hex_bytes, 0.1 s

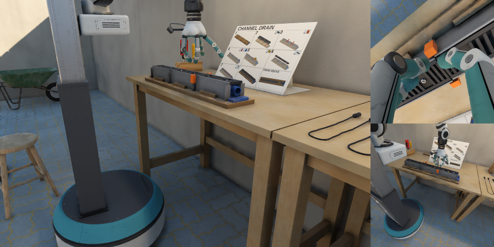R 36 94 1070, 0 100 0, 85 0 53, 152, tips 0 -18 147, 23 -8 147, 69 95 129, -68 95 130, -25 -8 148. Base. Camera 1100, 0 34 94, 100 1 0

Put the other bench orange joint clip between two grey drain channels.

8008008008008008000698007DA800800800800800800800800800800800800800800800800
